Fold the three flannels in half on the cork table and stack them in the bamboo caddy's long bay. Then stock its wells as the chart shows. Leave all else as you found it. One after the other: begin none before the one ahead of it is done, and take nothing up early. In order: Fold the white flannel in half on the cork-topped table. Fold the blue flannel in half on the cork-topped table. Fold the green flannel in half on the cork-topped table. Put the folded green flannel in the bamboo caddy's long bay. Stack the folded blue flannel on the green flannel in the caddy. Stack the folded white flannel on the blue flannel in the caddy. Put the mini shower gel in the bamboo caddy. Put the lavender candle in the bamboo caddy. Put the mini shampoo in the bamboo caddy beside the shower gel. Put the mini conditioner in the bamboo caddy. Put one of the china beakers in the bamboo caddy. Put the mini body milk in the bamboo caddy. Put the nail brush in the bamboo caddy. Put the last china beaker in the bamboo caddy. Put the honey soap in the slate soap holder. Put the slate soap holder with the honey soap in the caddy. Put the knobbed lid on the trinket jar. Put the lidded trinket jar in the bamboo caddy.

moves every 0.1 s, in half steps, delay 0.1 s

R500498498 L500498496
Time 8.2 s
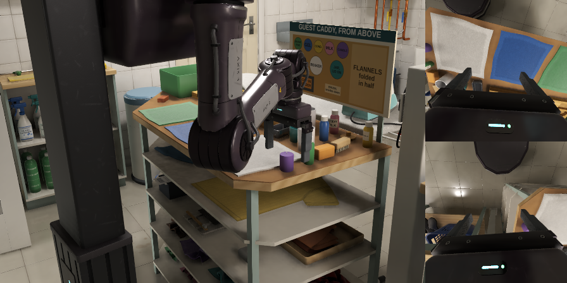C520 R542599505500600500440500580110e503561425 L501577614500600500440500580110e433482597

B500503499
B502510497
R498500498 B504519494
L496500504 B505529492
B506538489
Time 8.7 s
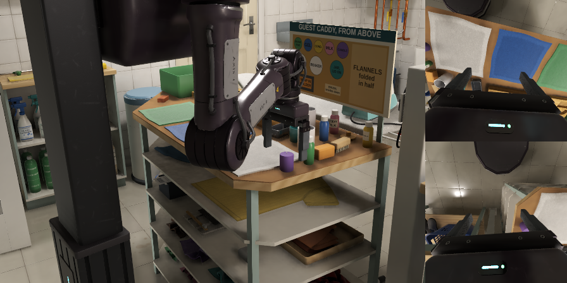C520 R540599510500600500441500581110e499561432 L500577619500600500441500581110e432482604

B508544487
B509549486
B509552485
B509553484
B510553484
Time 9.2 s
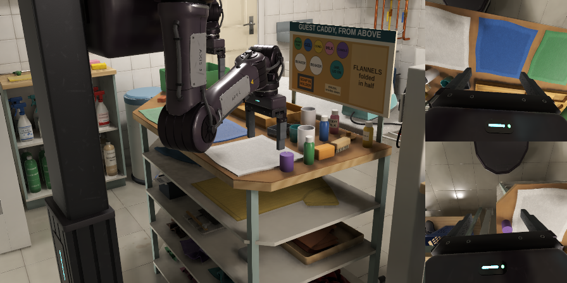C520 R531599529500600500445500584110e488561449 L496577640500600500445500584110e428482624

B509551485
B508547486
B507541488
B506535490
B505527492
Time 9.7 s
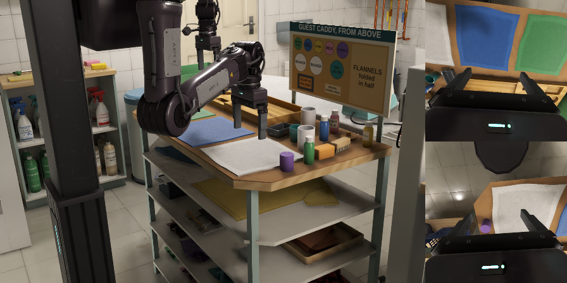C520 R522599550500600500450500586110e473561475 L493577663500600499450500586110e425482654

B503517494
B501507497
hold
hold
hold
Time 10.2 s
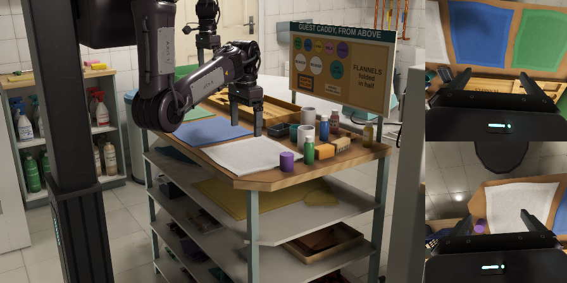C520 R521599552500600500451500587110e470561479 L494577665500600500451500587110e425482658

hold
hold
hold
hold
hold
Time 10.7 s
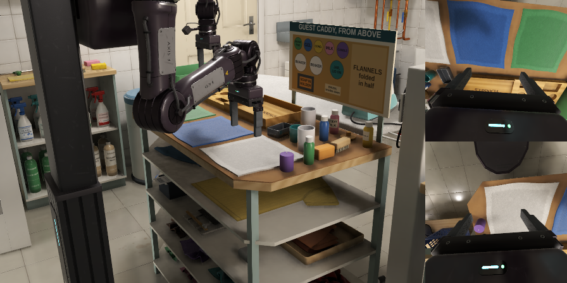C520 R520599553500600500451500587110e471561479 L493577666500600500451500587110e425482658

hold
L502498496
L510502494502504498500
L523506487502510494500
L537508480504516492500e516516501
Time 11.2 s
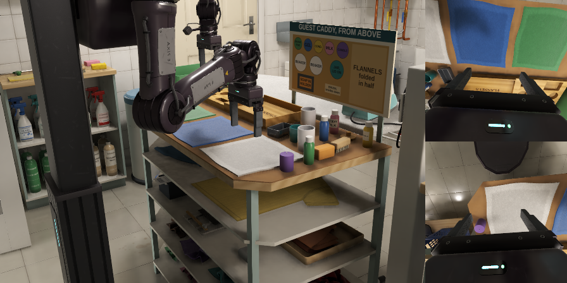C520 R520599553500600500451500587110e471561479 L496578665502600501454500589110e426482658

L551510470506522490500e526524499
Re502502502 L566514459509528486500e532526495
L578514447509530482500e536532494
L587514436509532480500e536538492
L594514422507534476500e541548488
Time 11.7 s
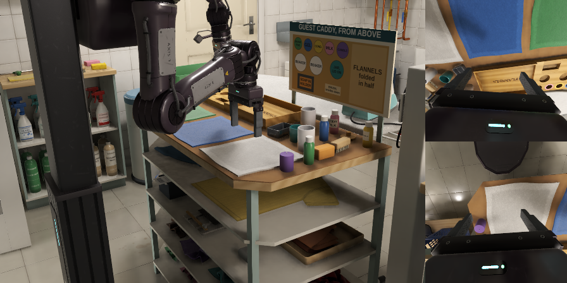C520 R520599553500600500451500587110e471561479 L515582653516599505478498598110e434490657

L600512408507534472500e537552486
L603508398507532470500e539562480
L601500390507530468500e535570476
L597492384506524466500e529578469
L591484386504516464500e526580463
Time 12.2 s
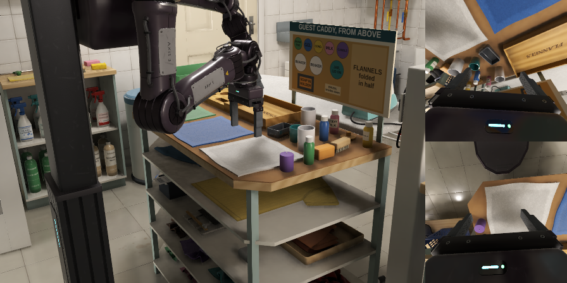C520 R520599553500600500451500587110e471561479 L543584625544590503506494600110e444508650

L581478395502510466500e516584459
L568472409499502470500e510586452
L553470428499494474500e504586446
L538474450499486480500e495586442
L523482473497480486500e487582435
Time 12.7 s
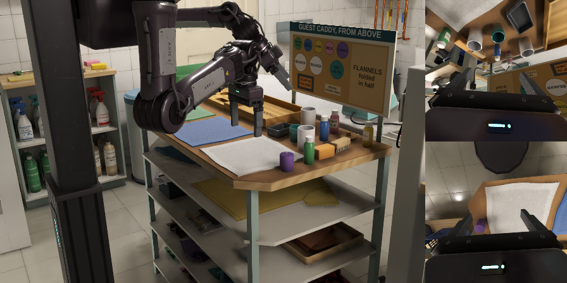C520 R520599553500600500451500587110e471561479 L560578604564577503505492600110e446526640

L508492492494476492500e481576433
L492506510494472500500e477568433
L475520523494468506500e473560433
L461530530491468512500e469552435
L448540534491470518500e469544437
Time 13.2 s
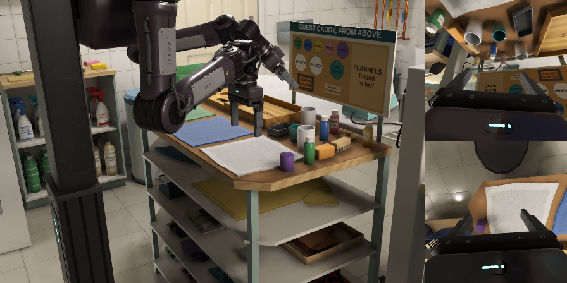C520 R521599553500600500451500587110e471561479 L558579606562577515479498598110e440547622

L440546533491474520500e471536443
L437550529491476520500e472530447
L437548523491478522500e474524453
L439544517491482520500e480516459
L445536512491484516500e481512469
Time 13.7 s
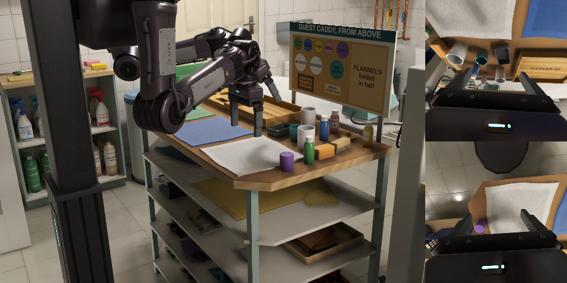C520 R520599553500600500451500587110e471561479 L542592614542589520457500590110e431557606

L456528508493488514500e487508477
L470518505498494510500e495504484
L486510501498496504500
L494502500500498502500
hold
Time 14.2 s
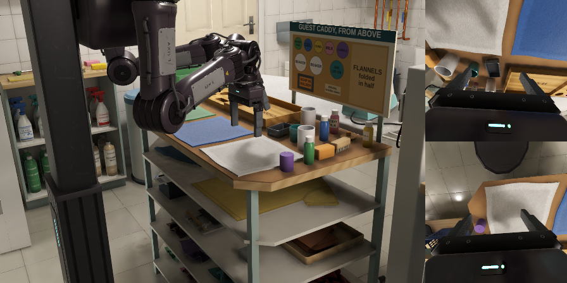C520 R520599553500600500451500587110e471561479 L534599616532593518450500587110e427559599

hold
hold
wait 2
L498496498
hold
hold
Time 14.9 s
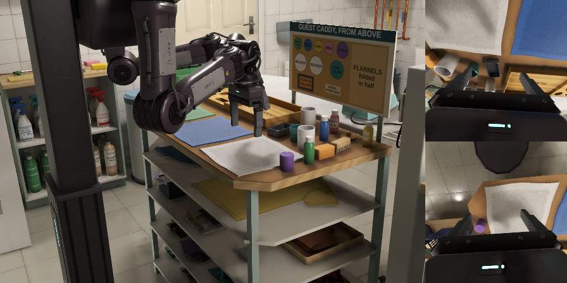C520 R521599553500600500451500587110e471561479 L534598616532593519450500587110e427559600

R504500502 L498502498
R512500509500500498489 L500504498498500500489
R523500515502500496500 L502508498498500502500
R535502522504500496479 L504512496498500506479
R547502526504500494500 L504514496498500506500
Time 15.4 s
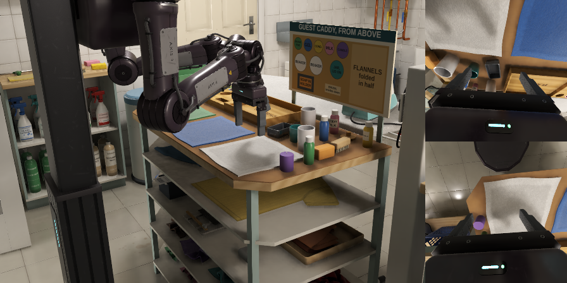C520 R526600556502600501451500587090e474561483 L534600616530594517450500587110e429559599

R551502530504500492488 L504518498496500506468
R551504532504500492500 L504518498496500506500
R553504532504500492489 L504516496496500506483
R553502530504500492500 L504518496498500506500
R553502530504500494489 L506518496498500506489
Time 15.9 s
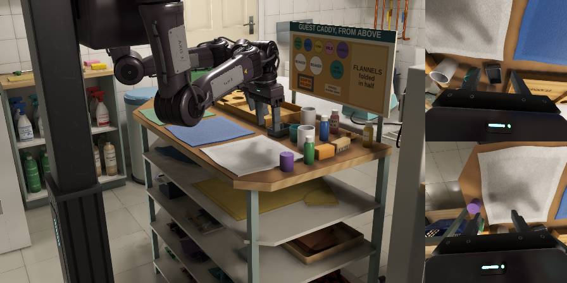C520 R541601565508600505451500587067e482561491 L536606615525596514451500587067e433558597

R553502532504500494500 L506518498496500506500
R551504532504500492490 L504518498496500508489
R547506528504500492500 L502518498496500508500
R539510524504500494500 L504518498498500506500
R529518517 L502520498498500504500
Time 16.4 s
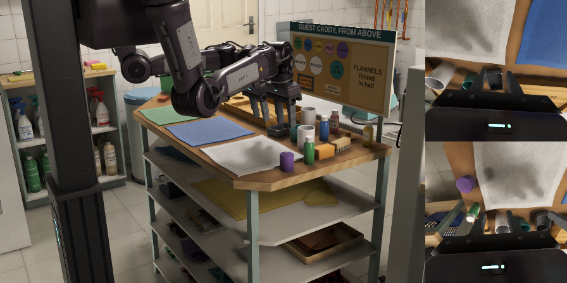C520 R554603574514599508451500587046e490558499 L538611615518598511451500587045e439557596

R520528511 L500520498498500504500
R512534505 L500520500
R506536502 L502522500498500502500
R504538502500500500500 L500524500498500504500
R504540502500500502500 L500522498
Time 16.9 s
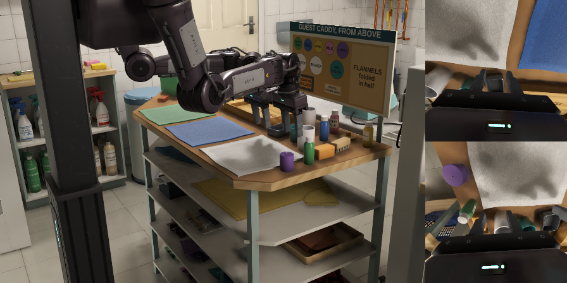C520 R558613576514599508451500587046e492557502 L539618616515599509450500587045e442556597

R506538500 L500522500498500502500
R506536500500500502500 L500522502498500504500
R504534502 L500520500
R502530502 L500518498500500502500
R502520500498500500500 L498512500
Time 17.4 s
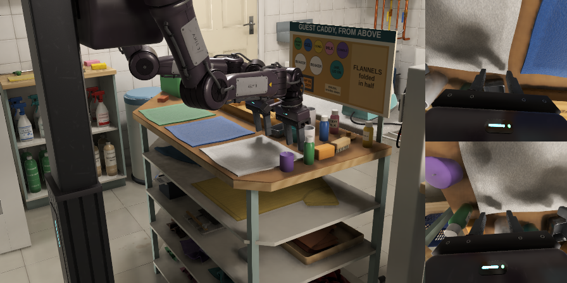C520 R560623576512599508451499587046e494556504 L539624616512599507451500587045e444555598

R500510498 L498506500
hold
L498498498
hold
hold
hold
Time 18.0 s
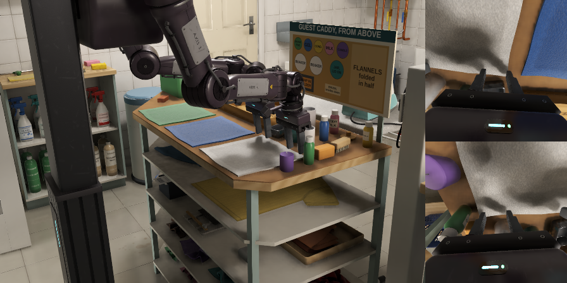C520 R560625576512599507451500587046e494556505 L539625616512599507450500587045e445555598

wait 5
R498500498 L498502500
R498504498 L498504500
R496506500 L498506498
R498506502 L498508498498500500500
R498508502 L498508498
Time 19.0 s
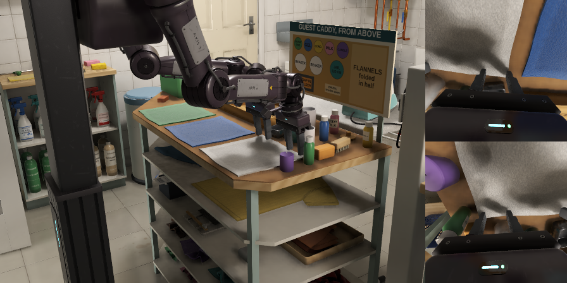C520 R560626577512599507451500587046e495555505 L539627616512599507450500587045e445555598

R498508500 L500506498
R498508500 L500506498
L498506498
R498504500
L500506498
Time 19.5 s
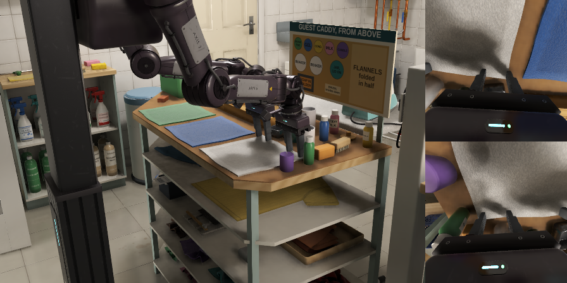C520 R560628577512599507451500587046e495555506 L539628616512599506450501587045e446554598

hold
hold
L500504498
R498502500 L500502498
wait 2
R498502500502498500495 L500502498500500500496
hold
R498502500500500500500
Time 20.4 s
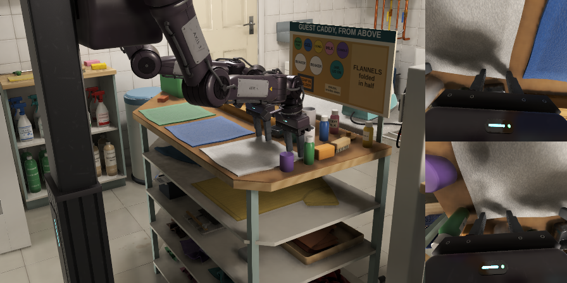C520 R560628577512599507450500587046e495555506 L539628616512599506450500587045e446554598

hold
hold
hold
R498502498500500500495 L498502498500500500495
R498502500
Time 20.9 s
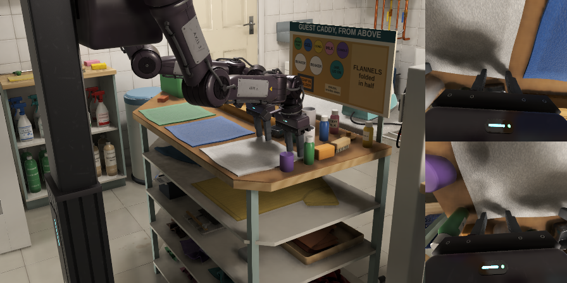C520 R560628577512599507450500587037e495555506 L540628616512599506451501587038e446554598

R496502502500500500496 L500502496500500500496
R496502504 L500502494
R496502502500500500496 L500502494502500500495
R494502504
R496502504500500500495 L500502496500500500496
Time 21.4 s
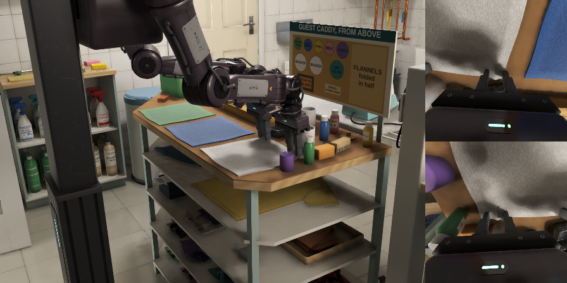C520 R560628578512599507450500587030e495555506 L540628615512599507451500587029e446554598

R496502504 L500502494
R496502502502500500497 L500502494500500498496
R496502504 L500504492
R496502504500500500495 L500502494500500500496
R494502504 L500504494
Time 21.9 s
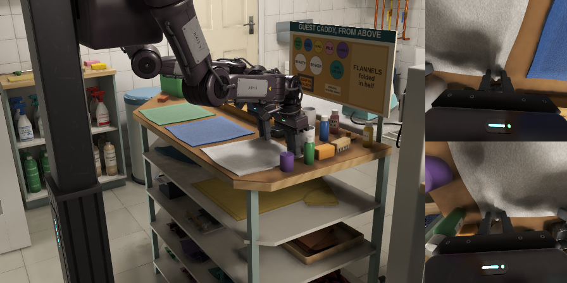C520 R559628579512599507450500587018e495555507 L541628614513599507451500587018e446554598

R496502502500500500496 L500504494500500500496
R496502504 L500502492
R496502504500500500495 L500502494500500500495
R494502504 L500504494
R496502502500500500495 L500504496500500500495
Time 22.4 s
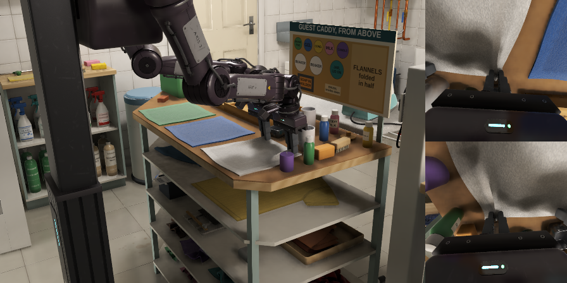C520 R558628580512599507450500587008e495555507 L541628613512599507451500587008e447554597

R494502504 L500502492
R496502504 L500502494
R496502504 L500504494
hold
hold
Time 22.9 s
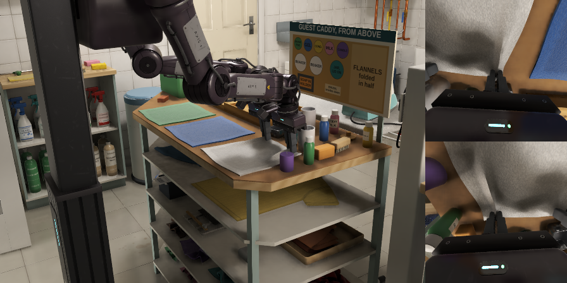C520 R558628581512599506451501587004e495554508 L542628612512599507451500587004e447554597

hold
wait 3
R494494500504500498500 L498496494500500498500
R492484498504500494500 L496486492502500494500
R492478494504500492500 L492480494504500492500
R490474494506500492500 L488474493504500490500
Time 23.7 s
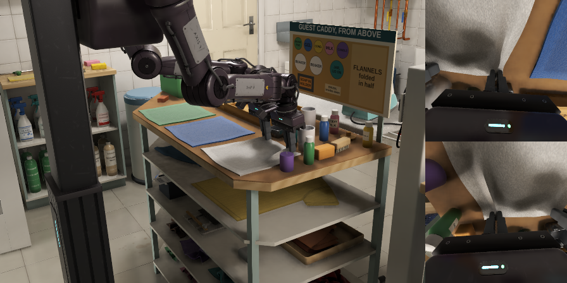C520 R557626581514599508451500587004e494556506 L542627611514599508451500587004e445555597

R486474493506500492500 L486472491504500490500
R486474493504500490500 L486472491504500490500
R488472491505500488500 L486472493506500490500
R486470489507500488500 L486472493507500488500
R483470487509500488500 L482472491507500488500
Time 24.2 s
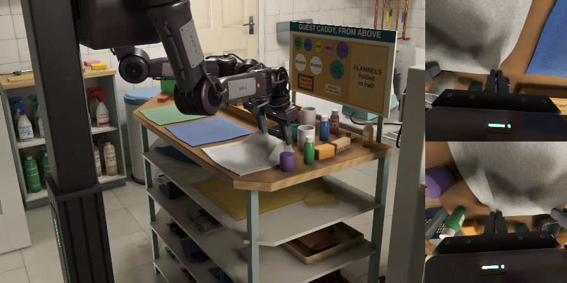C520 R554618579524596514451500587004e490559495 L538619609524596513451500587004e434558599

R481470487509500488500 L481470487507500488500
R479470487507500488500 L479468487509500486500
R477472485507500486500 L475470487509500486500
R473472485509500486500 L473472485507500486500
R471474483509500486500 L473474483507500486500
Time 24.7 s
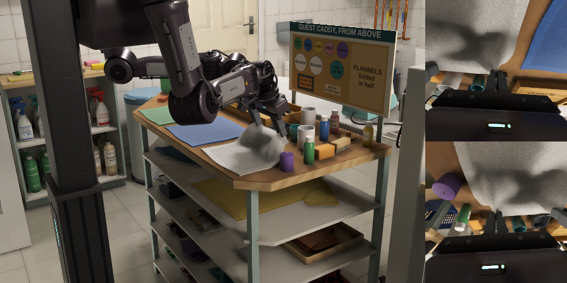C520 R549611576534592520450500587004e489560485 L533611607534592519451500587004e424558604

R471474483509500484500 L471476483509500486500e466480553
R469478481509500484500 L469476481509500484500
R467480481509500486500 L467480481509500484500
R465484480509500486500 L465484478509500484500
R463488480509500484500e552476466 L465486478509500484500
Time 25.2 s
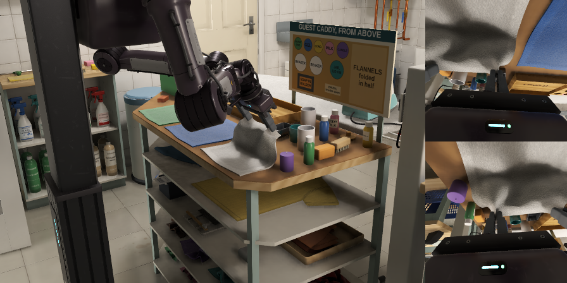C520 R541605571547584527451499587004e494557470 L525605602547585526451500587004e414552619

R463492478509500484500 L465490476509500484500
R463496478509500484500 L463496476509500484500
R461500478509500484500 L461502476509500484500
R463504478509500484500 L461506478509500484500
R463506478509500484500 L461508478509498484500
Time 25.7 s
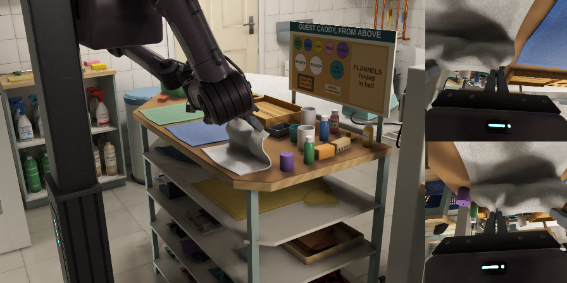C520 R531603566558574534450500587004e506551464 L515603596559574533451500587004e420541634

R465510478509500484500 L463512480509498484500
R467512479509502484500 L465514480509500484500
R469516481509502484500 L467514481509500486500
R469518483509500484500e460512492 L469518483509498486500e490532462
R471520485509500486500e450514488 L473520485509498484500e462536456
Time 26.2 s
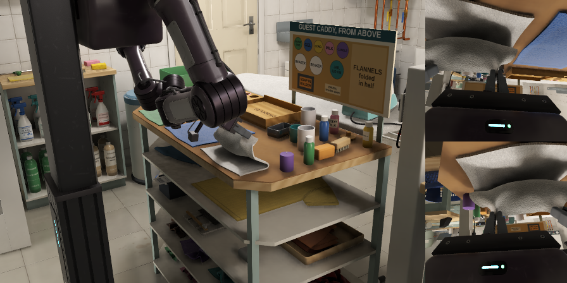C520 R522606560568562539450500587004e502553465 L506606591569562538451500587004e428544630

R475520485509500486500e450512488 L475520485509500484500e446536456
R477522487509500486500e454510490 L477522485509500486500e450528458
R478524489507500488500e454508494 L479524487507500488500e462522462
R482524491507500488500e456508494 L480524489507500488500e469518467
R484522491507500488500e456506496 L484522491507500488500e475516467
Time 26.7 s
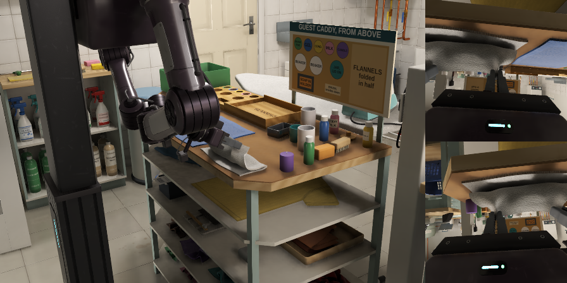C520 R515613556576548543450500587004e486557462 L499613587576549543451500587004e415553617

R486522491506500490500e458504498 L486522491505500488500e479512469
R486522491506500490500e460504500 L488522491504500490500e485512471
R488520493506500490500e466504504 L488520493504500492500e489510471
R490518494504500492500e472504509 L490518494504500492500e489510473
R492516496504500494500e478504509 L492516496504500492500e491508474
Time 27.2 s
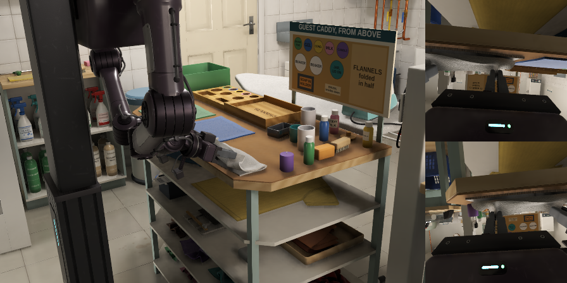C520 R511619555580538546450500587004e476558463 L496619585580539545451500587004e411556609

R494514496504500494500e480504509 L494514496504500492500e495508478
R494508496502500496500e486502505 L496508498
R498502498 L496502498
hold
hold
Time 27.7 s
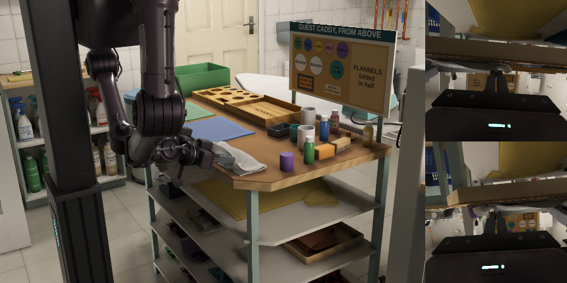C520 R511622554582534547450500587004e473558464 L495622585582534546451500587004e410557605

hold
hold
R498500500
R498502500
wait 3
R502498500 L502498500
R504494502 L504494502e492498500
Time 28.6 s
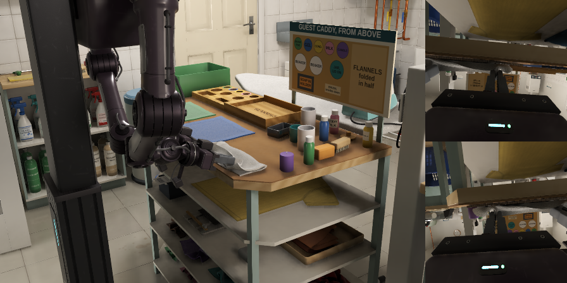C520 R511622554581534547450500587004e473558464 L495622585582534546451500587004e410557605

R510488504 L510488506e488498501
R514484507 L514484509e490498506
R518480511 L518480509e490496508
R522478511 L520478511e486496503
R522478511 L520478511e484496501
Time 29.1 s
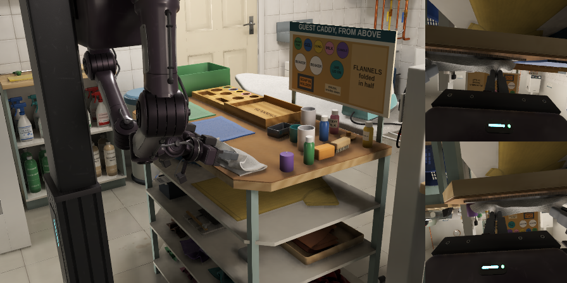C520 R514619556581534547450500587004e475558463 L498619587582535546451500587004e408557606

R520476511 L520478511e484498501
R520476511 L520476511e484498499
R520478511 L519476513e484498499
R522478511 L521478513e486498497
R522480511 L522480511e488498495
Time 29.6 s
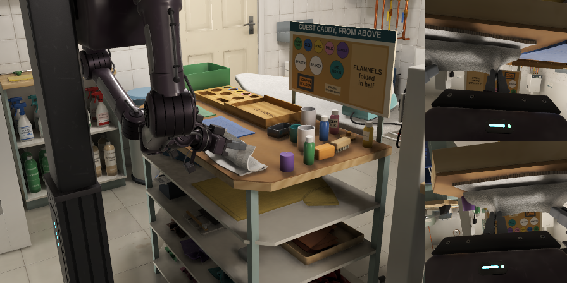C520 R520612560581535547450500587004e480558463 L505612591582535546451500587004e403556606

R521482513500500502500 L522482511498500502500e496498502
R521486513498500504500 L522486511496500504500
R523486513496500506500 L523486513496500506500
R523488513496500506500 L521488513498500506500
R523488513498500506500 L521488513498500506500
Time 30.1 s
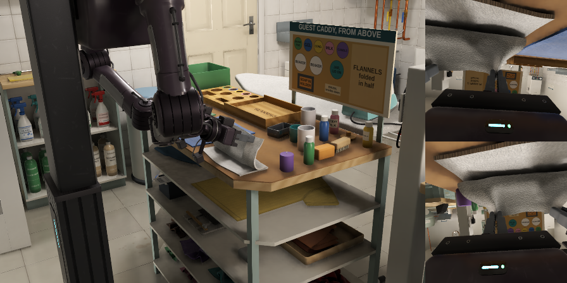C520 R527608564580538546450500587004e483557463 L511608594580539545451501587004e403556608

R523488513498500506500 L521490513496500506500
R523488513498500508500 L523490513496500506500
R522488511496500506500 L523488513496500506500
R520490511496500506500 L520488511496500506500
R516490511 L516490509498500506500
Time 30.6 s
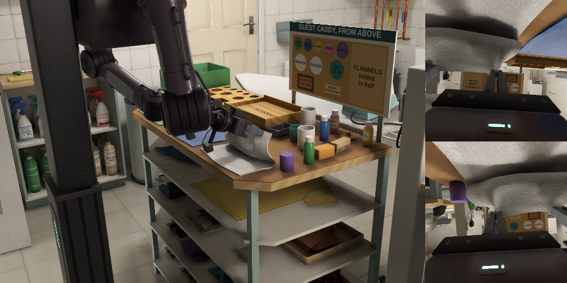C520 R533606567578544545450500587004e486557464 L517606598578544544450501587004e406555610

R510492506500500504500 L512492507
R506496502 L506494502
L502498500498500500500
R500498500
hold
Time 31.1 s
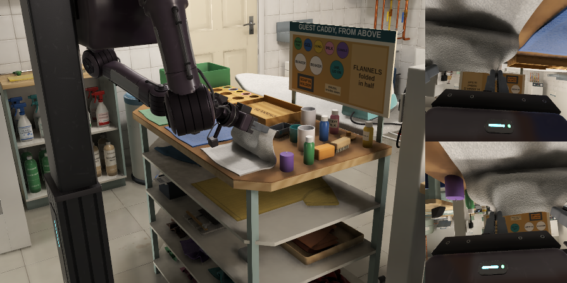C520 R536604569577547544450499587004e488557465 L521604600577547543450501587004e407555611

hold
hold
L498498498
R496498498
hold
R498498498498500500500
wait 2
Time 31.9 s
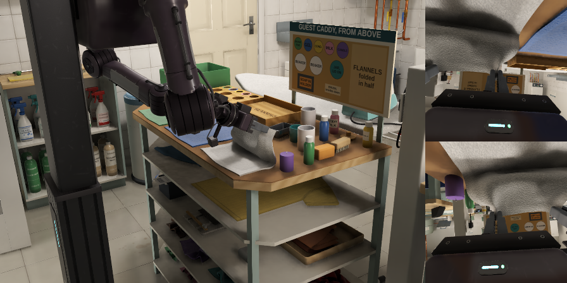C520 R536604569577547544450500587004e488557465 L520604599577547543450501587004e407555611

hold
R496500498 L496500498
R492504496502500498500 L494502496502500498500
R488508493502500496500 L488506493
R486508491502500496500 L486510491502500496500
R482512489504500494500 L482512491502500494500
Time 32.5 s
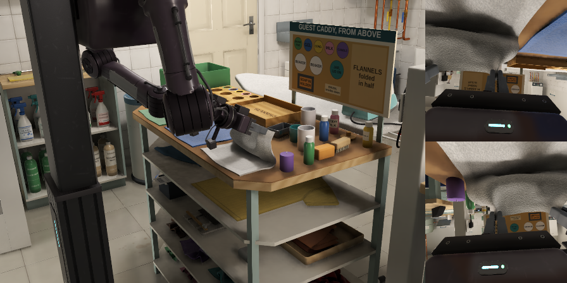C520 R534606568577545544450500587004e487557465 L519606599577545544450500587004e406555610

R480514489504500494500 L480514489504500494500
R480514489504500494500e496500502 L480516489504500494500
R480514489504500494500 L481516487502500494500
R482514489502500494500 L480514489502500494500e500502496
R480516489502500494500 L482514489504500494500
